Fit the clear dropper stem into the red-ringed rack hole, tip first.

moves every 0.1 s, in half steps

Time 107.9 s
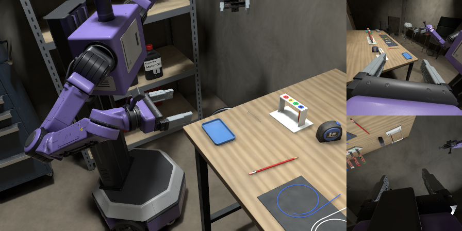C538 R489628420586517549454483587094e377660426 L549621565485513402401506516094e482594648

R500500500500500500460
R510504503500504503460
R525510509501512507460
R546520517500522513478
R564530523502532519500
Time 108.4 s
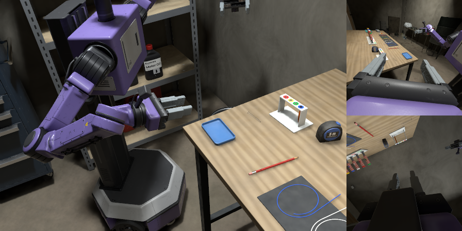C538 R495630422588522541463481591032e377658425 L549621565485513402401506516094e482594648

R580538531503540523500
R592542537503546526500
R597546543501548527500
R597548549501550527500
R592546552502550529500
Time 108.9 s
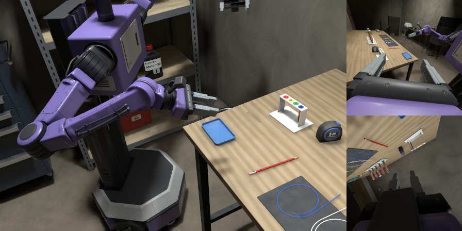C538 R516641431590542510501475597032e384643412 L549621565485513402401506516094e482594648

R590546554502552529500
R586546554501552527500
R584548556501554527500
R578548561501554527500
R575548566501552527500
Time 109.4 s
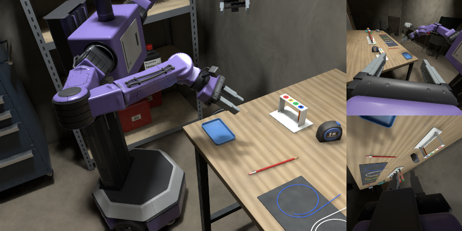C538 R535652443576561477544479587032e423611404 L549621565485513402401506516094e482594648

R570548572499552528500
R565550576501552530500
R557550582502550529500
R551548584502548529500
R540542580501544524500
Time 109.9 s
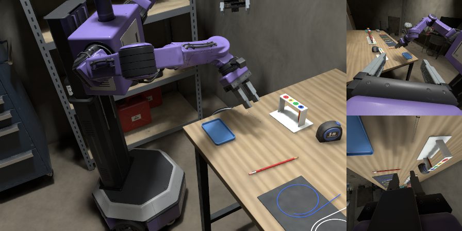C538 R549663460545576453578492562032e464596428 L549621565485513402401506516094e482594648

R529536569503536520500
R519526554501526514500
R513518536501518512500
R506510521
R503506510501504502500
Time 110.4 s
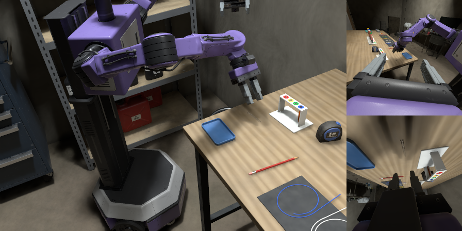C538 R553668470529580447588500548032e478599446 L549621565485513402401506516094e482594648

hold
hold
R500498500500500500500
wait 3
R499500498
hold
hold
R500500500
hold
hold
R498508507
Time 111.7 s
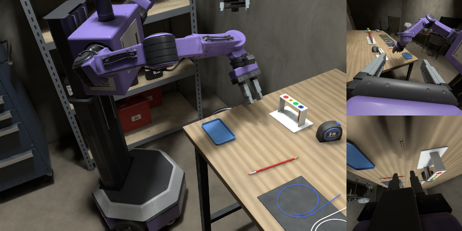C538 R553669471529580447588500547032e478599446 L549621565485513402401506516094e482594648

R495520517
R492538529
R491558537
R490566536
R492564529
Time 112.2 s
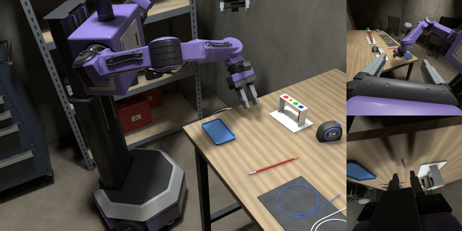C538 R551679477529580447588500547032e481604450 L549621565485513402401506516094e482594648

R495552517
R496540508
R498528504
R500518503
R498512501
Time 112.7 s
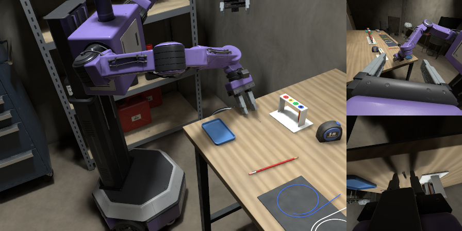C538 R551687479529580447588500547032e483609452 L549621565485513402401506516094e482594648

hold
hold
hold
R500498500500500500474
hold
hold
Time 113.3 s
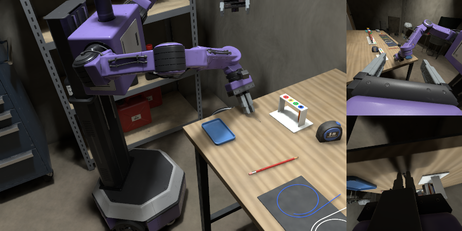C538 R551687479529580447588500547008e483609452 L549621565485513402401506516094e482594648

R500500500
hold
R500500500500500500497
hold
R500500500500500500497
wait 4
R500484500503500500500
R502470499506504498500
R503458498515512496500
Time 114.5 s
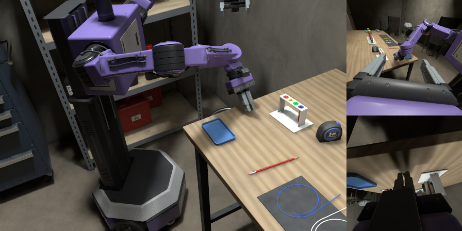C538 R551684479529581448589498546008e483608451 L549621565485513402401506516094e482594648

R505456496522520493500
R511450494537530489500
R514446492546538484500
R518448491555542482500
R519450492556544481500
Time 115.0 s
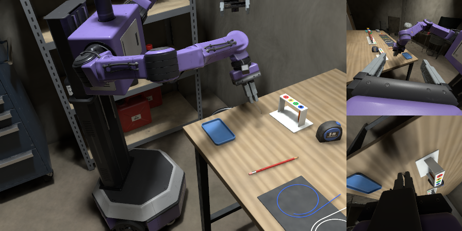C538 R554673478527591470596478517008e478607441 L549621565485513402401506516094e482594648

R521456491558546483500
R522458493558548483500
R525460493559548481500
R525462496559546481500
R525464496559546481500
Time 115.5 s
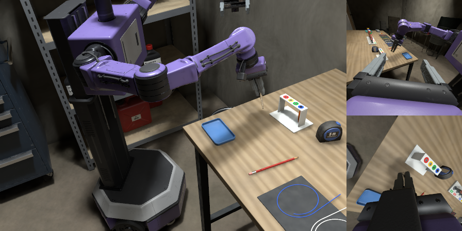C538 R559663477535594502589467469008e471614429 L549621565485513402401506516094e482594648

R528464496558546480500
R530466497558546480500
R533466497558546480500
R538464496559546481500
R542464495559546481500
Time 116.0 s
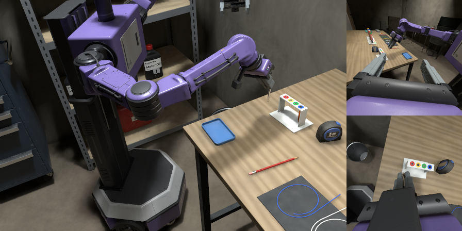C538 R567655476554580526565480426008e465623421 L549621565485513402401506516094e482594648

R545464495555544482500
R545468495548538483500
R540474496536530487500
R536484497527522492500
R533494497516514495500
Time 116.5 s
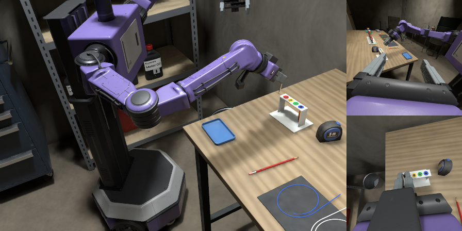C538 R576649475569565533542501409008e464629421 L549621565485513402401506516094e482594648

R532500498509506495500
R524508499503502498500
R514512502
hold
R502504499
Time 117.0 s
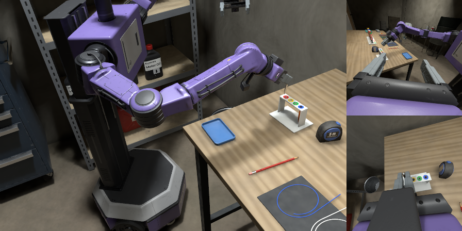C538 R580651475570563533541503409008e466630423 L549621565485513402401506516094e482594648

hold
hold
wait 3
R501504502502500493500e493522498
R501506502506500488500e486538496
R500508503508500484500e485550497
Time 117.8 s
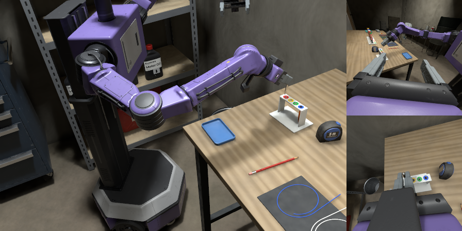C538 R580652475572560534541503409008e465634423 L549621565485513402401506516094e482594648

R500506500506502485500e486546498
R500510500505502491500
R500510500
R500514500
R500518500
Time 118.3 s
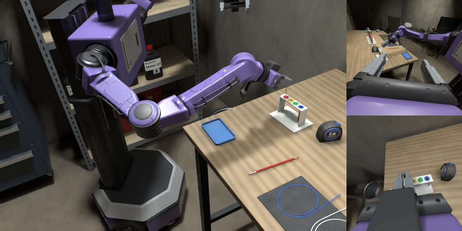C538 R580654475576554536540503409008e463640422 L549621565485513402401506516094e482594648

R500522500
R500524500
R500530500
R500536500e494524505
R499538498
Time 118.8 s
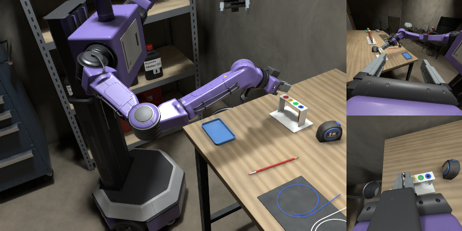C538 R580660475576554536541503409008e462643423 L549621565485513402401506516094e482594648

R499536498
R500530500
R500522500
hold
hold
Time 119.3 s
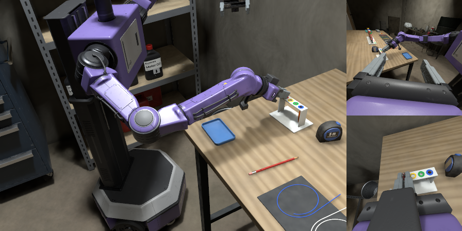C538 R580666475576554536540503409008e461646423 L549621565485513402401506516094e482594648

hold
R498500501500500500524
hold
hold
R500500500
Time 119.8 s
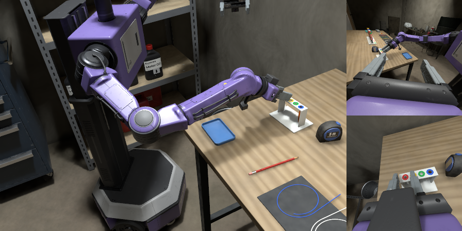C538 R580666475576554536540503409032e461646423 L549621565485513402401506516094e482594648

hold
R492494496
R484486492e487502490
R470474485e478502482
R461466480e473502478
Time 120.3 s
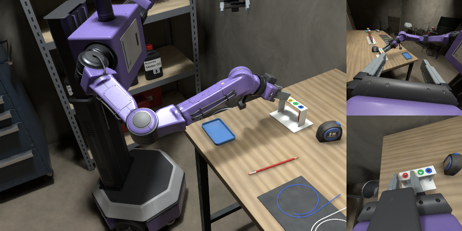C538 R578664474576554536540503409032e459647422 L549621565485513402401506516094e482594648

R451458477e462498471
R446454476e457494468
R451458477e462492471
R464468483
R480482490
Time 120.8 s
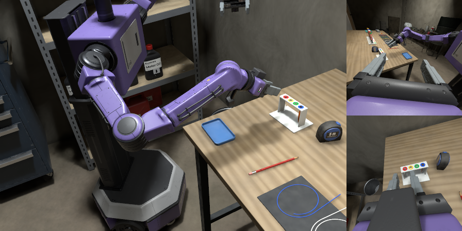C538 R567655469577554535540503408032e451646415 L549621565485513402401506516094e482594648

hold
hold
hold
hold
hold
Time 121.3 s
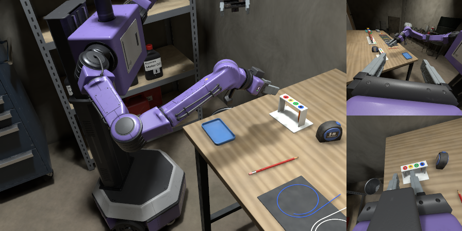C538 R566654468576554536540503409032e450645415 L549621565485513402401506516094e482594648

hold
hold
hold
hold
hold
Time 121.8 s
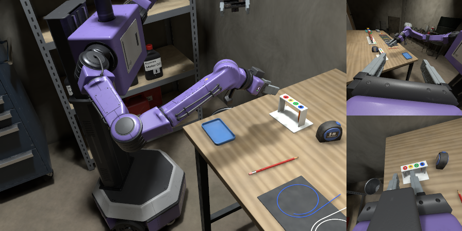C538 R566654468576554536540503409032e450645415 L549621565485513402401506516094e482594648

done
